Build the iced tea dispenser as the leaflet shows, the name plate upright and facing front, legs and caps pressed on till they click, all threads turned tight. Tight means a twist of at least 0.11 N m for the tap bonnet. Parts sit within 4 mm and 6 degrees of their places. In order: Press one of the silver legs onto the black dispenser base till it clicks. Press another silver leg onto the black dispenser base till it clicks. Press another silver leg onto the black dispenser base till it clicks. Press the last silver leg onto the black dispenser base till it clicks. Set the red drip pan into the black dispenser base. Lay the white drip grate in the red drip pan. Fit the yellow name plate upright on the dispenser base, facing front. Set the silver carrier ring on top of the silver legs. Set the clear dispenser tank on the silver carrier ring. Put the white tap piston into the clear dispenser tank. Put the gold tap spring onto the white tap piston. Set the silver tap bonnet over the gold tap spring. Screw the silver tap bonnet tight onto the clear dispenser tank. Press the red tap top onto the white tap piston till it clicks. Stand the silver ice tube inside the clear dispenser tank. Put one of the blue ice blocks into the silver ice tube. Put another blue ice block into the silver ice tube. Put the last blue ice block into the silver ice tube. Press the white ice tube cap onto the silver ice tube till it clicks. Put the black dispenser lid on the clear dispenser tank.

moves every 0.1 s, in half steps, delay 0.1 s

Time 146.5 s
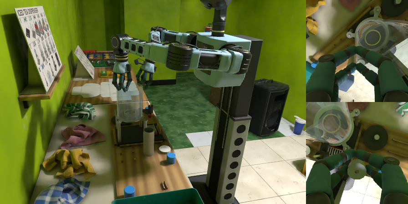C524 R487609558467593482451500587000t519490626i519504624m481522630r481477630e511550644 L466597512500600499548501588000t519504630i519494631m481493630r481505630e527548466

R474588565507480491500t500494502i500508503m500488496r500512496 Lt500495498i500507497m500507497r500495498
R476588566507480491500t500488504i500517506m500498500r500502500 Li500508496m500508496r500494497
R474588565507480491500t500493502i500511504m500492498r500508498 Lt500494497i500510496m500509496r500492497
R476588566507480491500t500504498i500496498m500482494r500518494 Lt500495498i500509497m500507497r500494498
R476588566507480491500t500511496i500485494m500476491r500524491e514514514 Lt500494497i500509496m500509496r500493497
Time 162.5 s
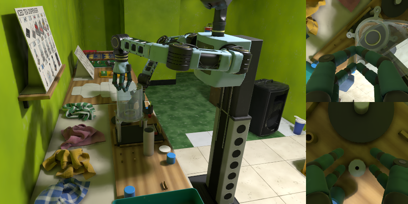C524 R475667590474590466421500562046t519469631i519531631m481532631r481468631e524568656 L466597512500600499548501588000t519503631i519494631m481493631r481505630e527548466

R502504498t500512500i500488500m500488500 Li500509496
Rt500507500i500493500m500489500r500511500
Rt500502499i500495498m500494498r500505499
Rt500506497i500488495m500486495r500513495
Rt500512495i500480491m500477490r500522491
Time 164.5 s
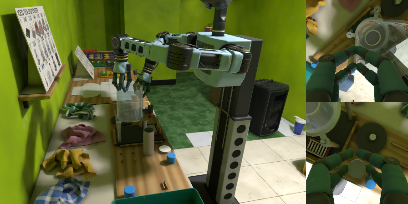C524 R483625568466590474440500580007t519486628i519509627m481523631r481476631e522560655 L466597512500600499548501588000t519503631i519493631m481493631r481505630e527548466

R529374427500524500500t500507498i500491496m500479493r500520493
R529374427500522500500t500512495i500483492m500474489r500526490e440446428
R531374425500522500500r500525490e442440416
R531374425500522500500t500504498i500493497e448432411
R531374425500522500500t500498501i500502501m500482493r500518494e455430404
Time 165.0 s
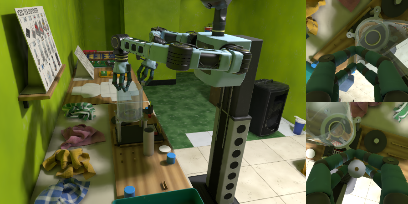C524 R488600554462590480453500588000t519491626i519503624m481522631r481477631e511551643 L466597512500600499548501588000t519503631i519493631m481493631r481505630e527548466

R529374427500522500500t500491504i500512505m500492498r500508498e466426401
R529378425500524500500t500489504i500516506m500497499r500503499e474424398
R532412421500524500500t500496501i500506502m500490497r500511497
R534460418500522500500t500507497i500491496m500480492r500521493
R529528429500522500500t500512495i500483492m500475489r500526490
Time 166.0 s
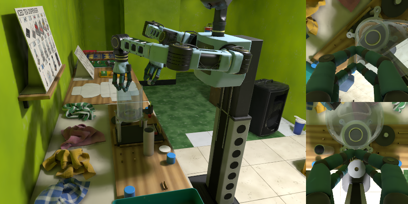C524 R497595531458590492479500598000t519489627i519505625m481522630r481476631e500539609 L466597512500600499548501588000t519503631i519494631m481494630r481504630e527548466

R504608500t500496501i500506502m500490497r500511497
R504582500t500506498i500491496m500480493r500521493
R502552500t500512496i500483493m500475490r500526490
Ri500486494m500475490
Rt500504498i500493497
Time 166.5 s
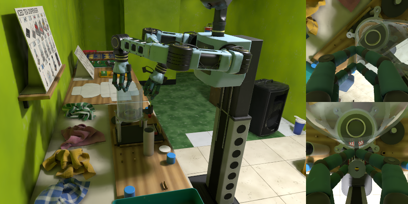C524 R497613531458590491479500598000t519490627i519504624m481522631r481477631e498549607 L466597512500600499548501588000t519503631i519494631m481493631r481505630e527548466

Rt500498501i500503501m500482494r500518494
Rt500492503i500512505m500492498r500508498
R502500500t500489503i500516505m500497499r500503499
Rt500496501i500506502m500489497r500510497
Rt500507498i500491496m500479493r500520493
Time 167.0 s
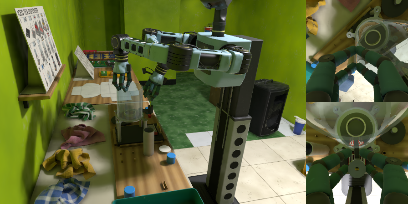C524 R497614531458590491479500598016t519482629i519514629m481523631r481476631e498550607 L466597512500600499548501588000t519504631i519493631m481494630r481504630e527548466

Rt500512496i500483493m500474490r500525490
Rr500525490
Rt500504498i500493497
R500502500t500499500i500499500m500479492r500521492
R498506500502500500500t500493503i500509504m500489497r500511497
R498510500t500489503i500516505m500497499r500503499
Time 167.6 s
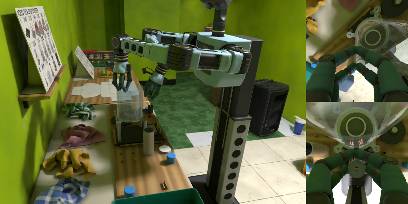C524 R497614531458590491479500598000t519490627i519503624m481522631r481477631e498550607 L466597512500600499548501588000t519504631i519493631m481494630r481504630e527548466

R498512500t500494502i500511504m500493498r500508498
R500514500t500504498i500496498m500483494r500518494
R500514500t500512495i500483492m500475489r500526490
R500514500t500510496m500475490
R500514500t500505498i500491496
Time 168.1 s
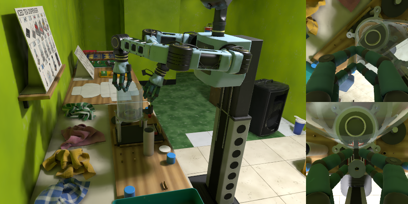C524 R497617531458590492479499598003t519488627i519507626m481522631r481477630e497551607 L466597512500600499548501588000t519503631i519494631m481494630r481504630e527548466

R502516500t500500501i500500501m500479493r500521493
R502516500t500494503i500509504m500489497r500511497
R502514500t500489504i500516506m500497500r500503500
R502514500t500493502i500510503m500493498r500507498
R502514500t500503498i500496498m500482494r500518494
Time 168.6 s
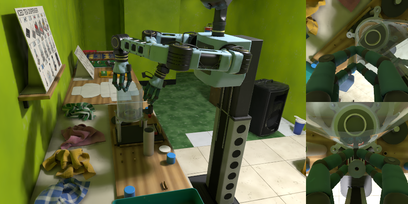C524 R496620531458591492479499598009t519485629i519510627m481523631r481476631e497552607 L466597512500600499548501588000t519503631i519494631m481494630r481504630e527548466

R502514500t500512495i500483492m500474489r500526490e501502494
R500514500e501502494
R500514500t500505498i500491496m500475490e501504494
R500514500t500500501i500500501m500479492r500521492e500506496
R502514500t500494503i500509504m500489497r500511497
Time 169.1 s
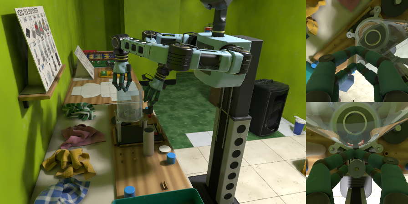C524 R496623531458590492479499598000t519491626i519503624m481522631r481477631e497553606 L466597512500600499548501588000t519503631i519494631m481494630r481505630e527549466

R502514500t500489504i500516505m500497499r500503499
R500514500t500493502i500510503m500493498r500507498
R500512500t500503498i500496498m500483494r500518494
Rt500512495i500483493m500474490r500526490
R500500500i500485493m500475490 L502500500500500500500
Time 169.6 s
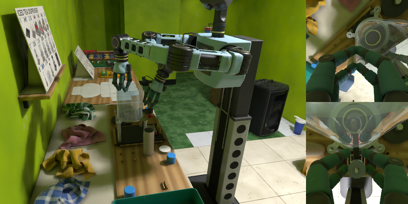C524 R497625531458590492479499598016t519482630i519515628m481523631r481476631e497554606 L466597511500600499548501588000t519503631i519494631m481494630r481504630e527549466

R500498500t500505498i500491496
Ri500496498 Lm500507497
Lt500494497i500510496m500509496r500492496
Li500509496m500507497r500493497
Lt500495497i500509496m500508496
Rt500498501i500501500m500480493r500520493 Lt500494497i500511495m500509496r500491496
Rt500492503i500510504m500490497r500510497 Lt500493496i500512494m500510495r500490495
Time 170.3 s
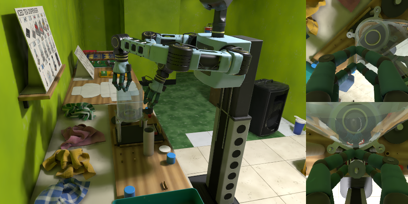C524 R496625531458591492479499598000t519490626i519503624m481522630r481477630e497554606 L466597511500600499548501588000t519504631i519493631m481493631r481505631e527549466

Rt500489504i500516506m500497500r500503500 Lt500495497i500509496m500508496r500492496
Rt500496502i500506503m500489497r500511497 Lt500494498i500510496m500509496r500491496
R502500500t500507497i500491496m500479492r500521492 Lt500493497i500512495m500510495r500490495
Rt500512495i500484492m500474489r500526490 Lt500492497i500512495
Ri500487494m500475490 Lt500495497i500509495m500508496r500492496
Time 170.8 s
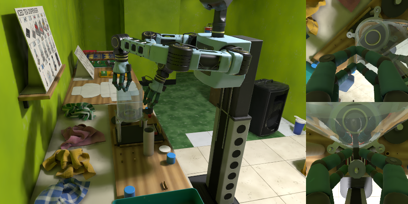C524 R496625531458591492479499598005t519487628i519508626m481522631r481477630e497554606 L466597511500600499548501588000t519503631i519494631m481493630r481505630e527549466

Rt500503499i500494497r500525491 Lt500494497i500511495m500510496r500491496
Rt500498502i500503502m500482494r500518495 Lt500492496i500513494m500511495r500490495
Rt500492503i500512505m500492498r500508498 Lt500493498i500509496m500507497r500493497
Rt500489504i500516506m500497500r500503500 Lt500494498i500509496m500508496r500492496
Rt500498501i500503501m500487496r500513496 Lt500493497i500511495m500510496r500491496
Rt500508497i500488495m500477491r500523492
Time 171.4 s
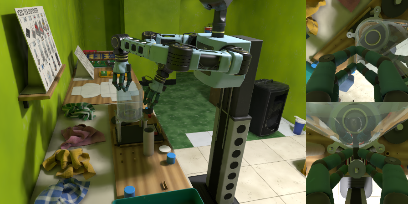C524 R496625531458591492479499598007t519486628i519509627m481523631r481476631e497554606 L466597511500600499548501588000t519504631i519494631m481493630r481505631e527549466

Rt500512495i500483492m500474490r500526490 Lt500493496i500513494m500512495r500489495
Ri500488494m500475490r500525490 Lt500491496i500514493m500513494r500488494
Rt500503499i500495497 Lt500490495r500487493
Rt500498501i500501501m500481493r500520493 Lt500495498i500508497m500507497r500493497
R502498500t500489503i500514505m500494498r500507498 Lt500494497i500510496m500509496r500492496
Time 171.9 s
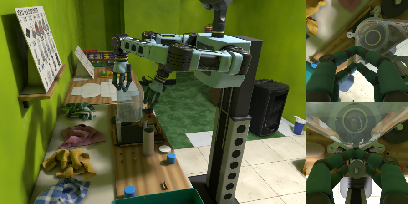C524 R496625531458591492479499598000t519490627i519503624m481522631r481477631e497554606 L466597511500600499548501588000t519503631i519494631m481494631r481505630e527549466

Rt500482504i500525506m500505500r500495500 Li500512494m500510495r500490495
R502496500t500489503i500518505m500501500r500499500 Lt500495497i500510495m500508496r500492496
R502484500t500489502i500517503m500508501r500493501 Lt500494497i500511495m500509496r500491496
R502472500 Lt500492496i500512494m500511495r500489495
R502462502500494500500m500505500
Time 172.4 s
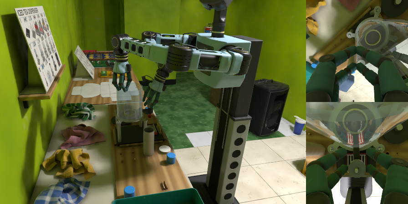C524 R496624531458590492479499598038t519473631i519526631m481528631r481472631e497554606 L466597511500600499548501588000t519504631i519494631m481493631r481505631e527549466

R503462504500484500500r500498500 Lt500495498i500508496m500507497r500493497
R505466507500470498500i500501500 Lt500494498i500510496m500509496r500492496
R509472509500456498500 Lt500493497i500511495r500491496
R513482512502444496500 Lt500495498i500509497m500508497r500493497
R516494516502436498500 Lt500494497i500510495m500509496r500491496
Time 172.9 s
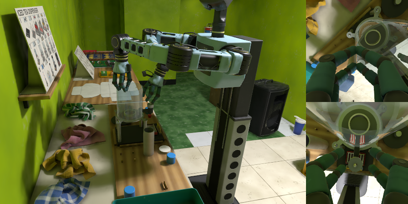C524 R497618532460591486466500594045t519470631i519530631m481531631r481469631e498550611 L466597511500600499548501588000t519503631i519494631m481493631r481505631e527549466

R516504516502434498500 Lt500493497i500511495
R516514516500434498500 Lt500494498i500509496m500507497r500493497
R516520516502434496500 Lt500495498i500510496m500508496r500492496
R514522514502432496500 Lt500494497i500511495m500510496r500491496
R513524512502434496500e513502540 Li500509496m500507497r500493497
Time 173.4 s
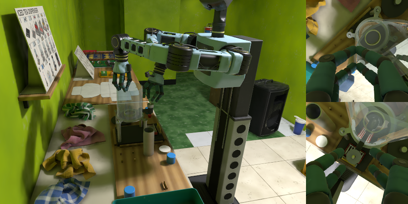C524 R500619535471592472429499571045t519470631i519531631m481531631r481469631e500551622 L466597512500600499548501588000t519504631i519493631m481493631r481505631e527549466

R509524509502436498500 Li500510495m500508496r500492496
R507526507502446498500 Li500511495m500510496r500491496
R503528504502458500500 Lt500494498i500509496m500507497r500493497
R502532502500472500500 Lt500495498i500509496m500508497
R502536500 Lt500494497i500510495m500509496r500491496
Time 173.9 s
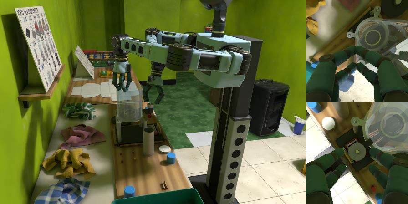C524 R502624536486593465406499535045t519470631i519531631m481531631r481469631e502552628 L466597512500600499548501588000t519503631i519494631m481493631r481505631e527549466

R502530500 Lm500508496r500492496
Lt500495497i500509496
Li500510496m500509496r500491496
Lt500493497i500512495m500510495r500490495
Lt500494498i500509496m500507497r500493497
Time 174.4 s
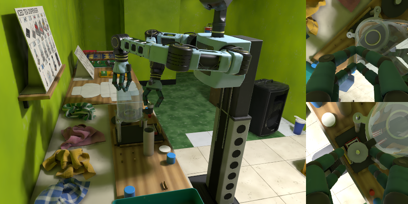C524 R502629536488593464405500531045t519470631i519531631m481531631r481469631e502554628 L466597512500600499548501588000t519503630i519494631m481493630r481505631e527549466

Li500509496m500508496r500492496
Rt500504500i500496500m500497500r500504500 Lt500494497i500511495m500509496r500491496
Rt500512500i500488500m500488500r500512500 Lt500494498i500509496m500507497r500493497
R504498500500504500500t500513500i500488500r500513500 Lt500495497i500510495m500508496r500492496
R506498497500526500500t500506500i500492500m500488500r500511500 Lt500494497i500511495m500510496r500491496
R513500496500552498500t500500499i500501499m500495500 Lt500494498i500509496m500507497r500493497
R517500490500582500500t500504498i500495498m500499499r500503499 Lt500495498i500510496m500508496r500492496
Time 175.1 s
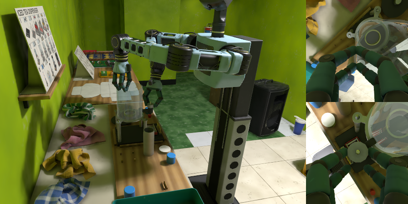C524 R502629536487593465406500534031t518478632i519525632m481520631r481481632e502554628 L466597512500600499548501588000t519503630i519494631m481493630r481505631e527549466

R520500486500606500500t500511497i500485496m500492497r500510496 Lt500493497i500511495m500510495r500490495
R519498480500626500500t500516495i500476492m500484493r500517492e474524400 Lt500493497i500510495m500508496r500492496
R515498476500642500500t500518494i500472490m500480492r500519491 Lt500495497
R512498471500652502500m500486494 Lt500494497i500511495m500509496r500491496
R508498469500658502500m500491496r500509496 Lt500494498i500509496m500507497r500493497
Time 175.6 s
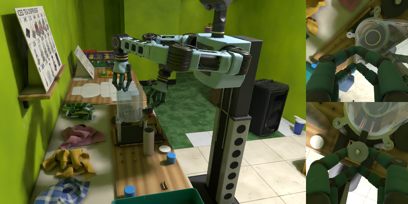C524 R504629535470593479442500581029t518479631i519525632m481508627r481494627e498559614 L466597512500600499548501588000t519503631i519493631m481493630r481505630e527549466

R504498468500652502500 Lt500495498i500509496m500508497r500492496
R499498472500642502500e512532399 Lt500494497i500511495m500509496r500492496
R497498477500626502500e514510415 Lt500494497i500509496m500506497r500494497
R494498483500610502500t500514495i500477492m500493496r500507496e513484431
R495498489500578502500t500506498i500490497m500497498r500503498e508474455
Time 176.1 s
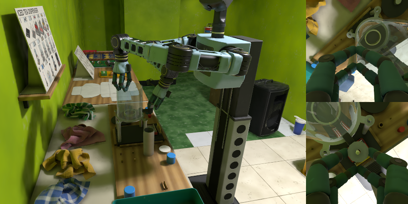C524 R504629529468593518547499588029t518480631i519525632m481507627r481495627e499566591 L466597511500600499548501588000t519504631i519493631m481494630r481504630e527549466

R499498496500542502500t500499500i500501500m500501500r500499500e503478478 Lt500494497i500510496m500507497
R504498502500496502500t500498500i500503500m500503500r500497500 Lt500493497i500512495m500509496r500492496
R509498509500454500500t500496500i500505500m500504501r500496501 Li500510496m500506498r500494498
R510498515500418500500t500490500i500511500m500516503r500482503
R512498520500396500500t500490499i500506499m500518503r500480503
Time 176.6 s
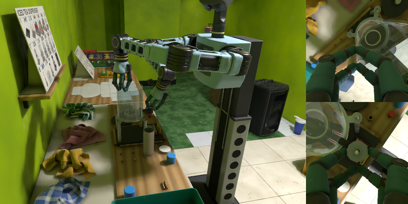C524 R504629528472593525567500574035t518476631i519527632m481510627r481492627e499562586 L466597511500600500548500588000t519504631i519493631m481494630r481504630e527549466

R510500519500400500500t500496500i500501500m500516503r500483503 Lr500494497
R508500517500416500500r500490502
R504500513500434500500t500502500i500498500m500505501r500494501
R503498510500442500500m500503500
R503498510500446500500
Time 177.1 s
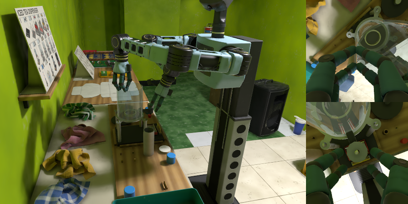C524 R505629531462593505511500599047t518469631i519532632m481528631r481472631e497557596 L466597512500600499548501588000t519504631i519492632m481494631r481505631e527549466

R501498512500446500500
R498500516500422498500i500499500
R493500521500392498500
R489498523500372500500e514466615
R487498523500366500500
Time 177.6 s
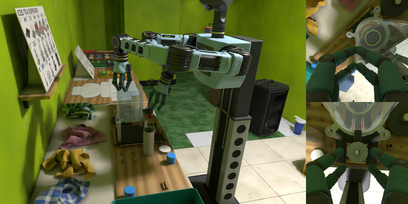C524 R505629533465593487464500593045t518469631i519531631m481530631r481470631e497554607 L466597511500600500548500588000t519504631i519492632m481494630r481504630e527549466

R486498518498376500500
R484498512498390500500t500503500i500496500m500497500r500503500
R487498506498422502500t500512500i500487500m500488500r500512500 Lt500495498
R494498503498458502500t500512500
R502500500500504500500t500511500i500492500m500489500r500511500
